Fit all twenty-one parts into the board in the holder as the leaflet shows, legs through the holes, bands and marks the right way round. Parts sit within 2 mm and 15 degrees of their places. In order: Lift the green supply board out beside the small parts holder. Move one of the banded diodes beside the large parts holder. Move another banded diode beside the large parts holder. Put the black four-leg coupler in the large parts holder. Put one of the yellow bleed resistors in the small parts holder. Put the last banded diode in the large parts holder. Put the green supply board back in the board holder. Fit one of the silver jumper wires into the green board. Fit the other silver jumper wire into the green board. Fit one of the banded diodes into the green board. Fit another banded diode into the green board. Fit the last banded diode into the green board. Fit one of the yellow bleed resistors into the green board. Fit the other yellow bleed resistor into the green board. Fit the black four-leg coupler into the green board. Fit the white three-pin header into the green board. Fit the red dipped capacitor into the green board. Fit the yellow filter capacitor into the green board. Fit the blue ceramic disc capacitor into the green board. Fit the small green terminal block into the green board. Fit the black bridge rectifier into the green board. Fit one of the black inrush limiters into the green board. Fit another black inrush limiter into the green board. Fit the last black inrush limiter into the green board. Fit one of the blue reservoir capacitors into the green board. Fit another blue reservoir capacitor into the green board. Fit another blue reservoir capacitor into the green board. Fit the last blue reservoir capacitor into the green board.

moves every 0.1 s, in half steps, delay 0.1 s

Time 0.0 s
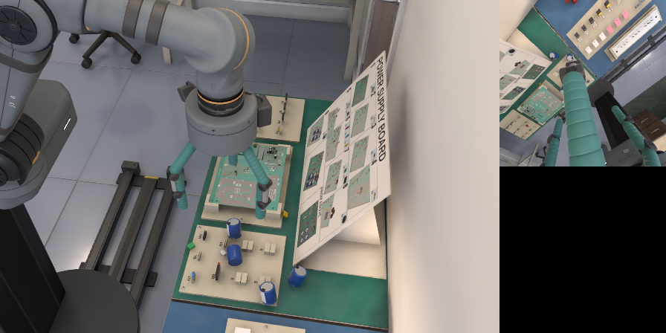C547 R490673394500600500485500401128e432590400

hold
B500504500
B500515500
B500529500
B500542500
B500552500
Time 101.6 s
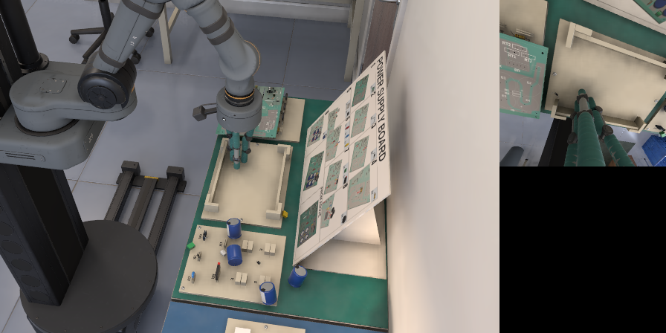C547 R493740479497600502577504436013e459619479

hold
hold
hold
hold
hold
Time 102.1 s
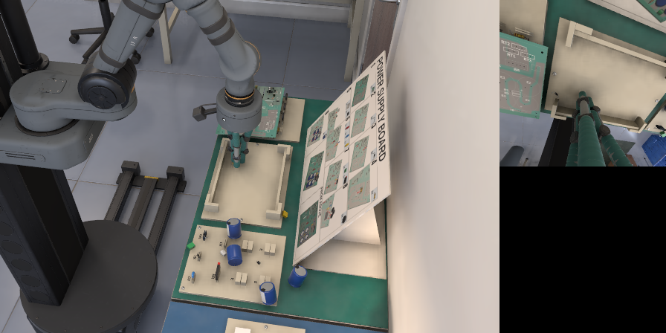C547 R493740479496600502577504436006e460619478

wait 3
R500500500
R500498500
R502496500
R502494500
R500492500
R500490500
R500484500
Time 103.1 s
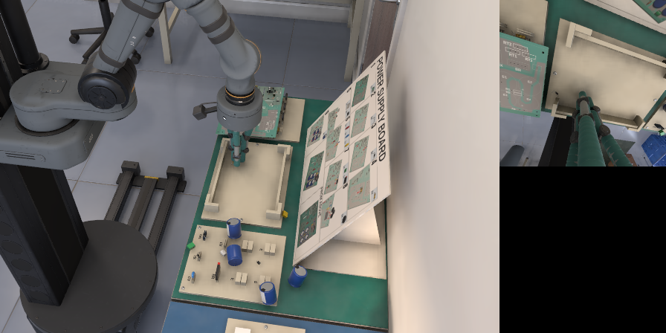C547 R493739479496600502577505436006e459619479

R502478502
R514472510
R529470518
R547480530
R562492540500502500500
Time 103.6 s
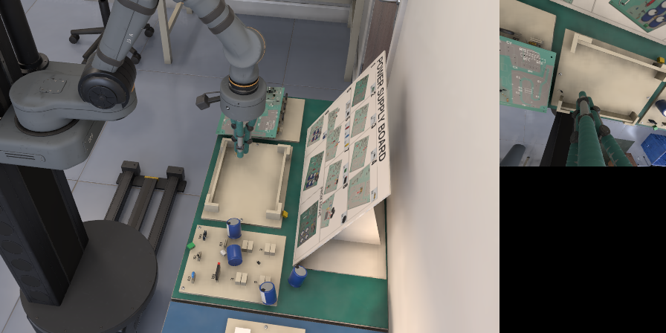C547 R496732481496600502577505436006e456617480

R573498545
R577500548500502500500
R573500547
R566502541
R561502536500502498500
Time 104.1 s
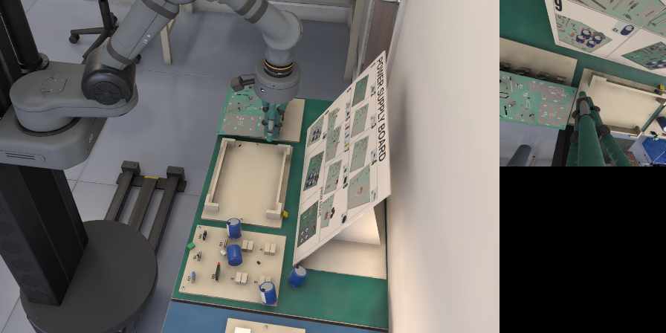C547 R514731493494600502576506435006e469625488

R555504533
R544512528
R533520520500500498500
R522526511
R511528505
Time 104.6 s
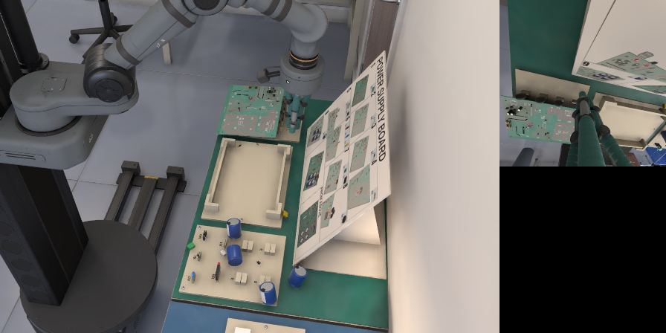C547 R528734502494600501575505434006e479635493

R502522502
R500514500
R500508500
hold
hold
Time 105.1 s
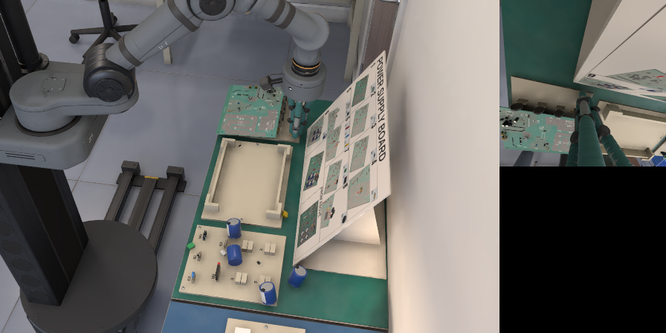C547 R529739503495600501575505434006e481637494

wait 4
R500502498
R500506498500502500500
R500506500
hold
hold
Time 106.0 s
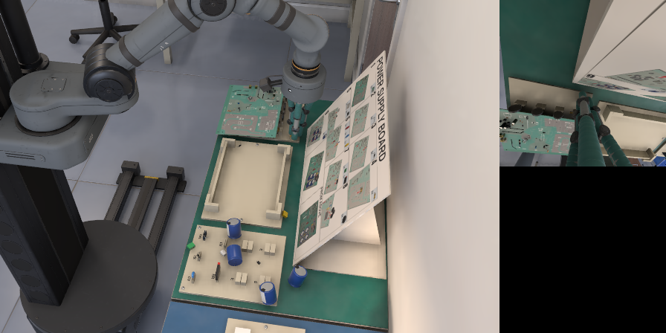C547 R529740502495600501575505434006e481638494

hold
R502500500500500502510
R502500500498500502506
hold
hold
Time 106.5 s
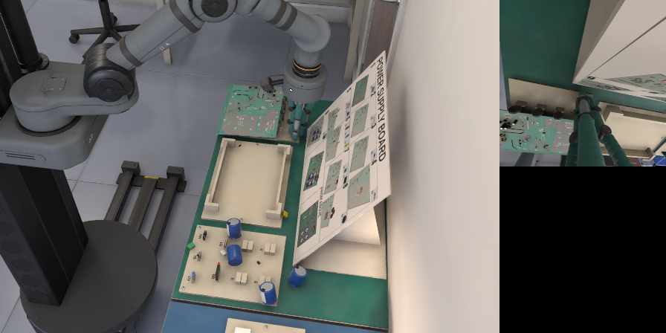C547 R529740502494600501575505433012e482638494

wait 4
R500498500
R500496500
R500492500
R500490500
R498482500
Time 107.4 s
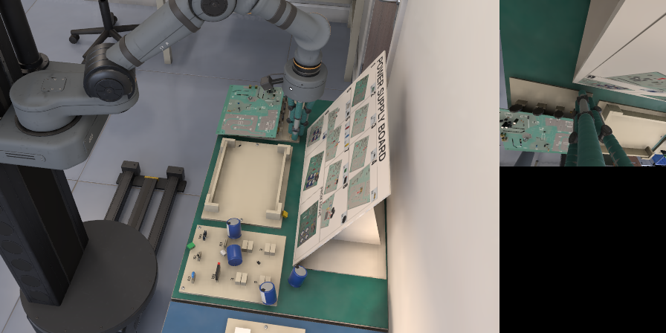C547 R529739503494600501575505434012e481638494

R494476499500502498500
R481470495500506498500
R464470491500508498488
R444480486500510498500
R427492480500512498500
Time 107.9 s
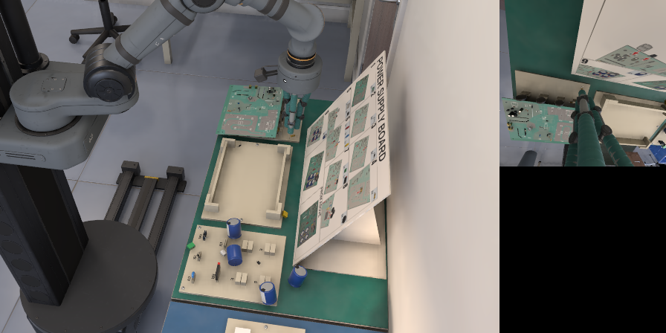C547 R525733501496600501572503431011e476631493

R420498479500512498500
R420500479500512500500
R427502480498512500500
R435504483498510500500
R446508487500510500500
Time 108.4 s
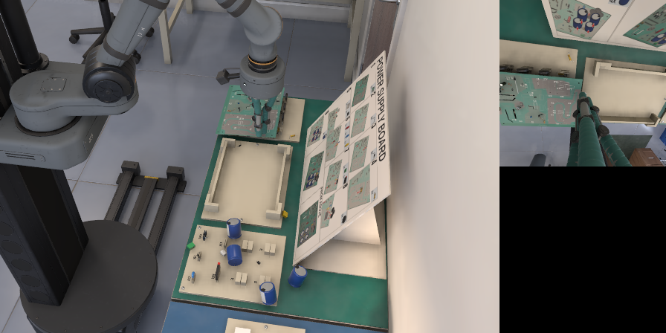C547 R505732495499600501564501423002e460619489

R458516488500510500500
R477524493
R492528499
R500526500
R500518500
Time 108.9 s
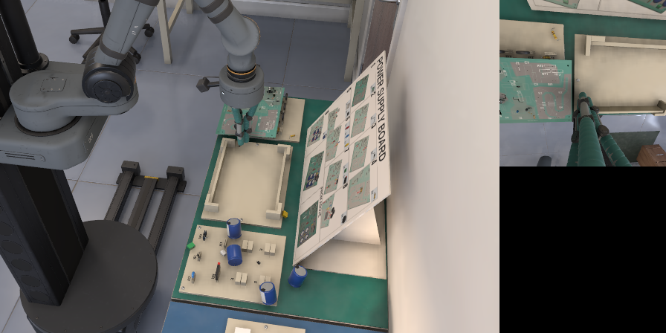C547 R495737493499600500559501419002e457618488

hold
hold
hold
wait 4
R502502500
R502502502498502500500
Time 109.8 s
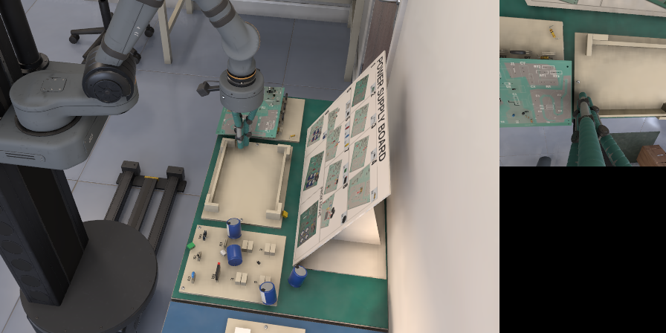C547 R495739493499600500559501419002e459618488

R502502502
hold
hold
hold
hold
hold
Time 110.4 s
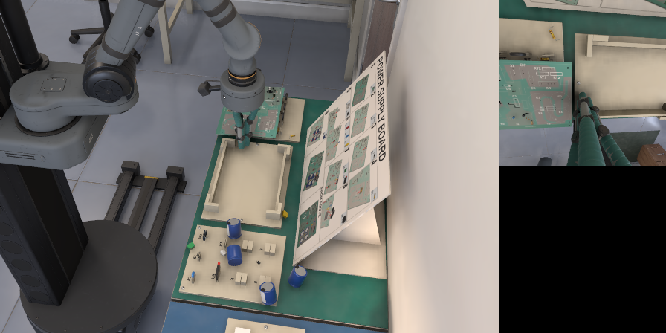C547 R496739493499600500558500419002e459619489

hold
R500502500
R498506498500498498500
R498506498
R500500500500500500500
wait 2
